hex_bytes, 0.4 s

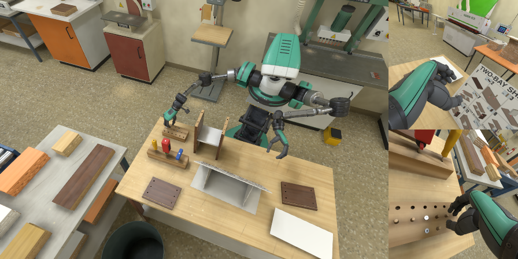R -135 1119 883, 0 100 0, -81 0 -58, 15, tips 15 31 124, 24 62 125, 6 62 125, -10 41 66, -22 39 59. L 464 932 546, -54 58 -60, -70 9 71, 42, tips 15 -18 124, 21 -75 126, 3 -75 125, -13 -76 122, -28 -78 109. Base. Camera 1209, 2 80 60, 100 -3 0

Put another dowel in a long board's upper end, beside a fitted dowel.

7FA8738DA7E87F4801D798008008008008008008008008008008008008008008008008008008008008008EB800800800800800800800800800800800800800800800800800800
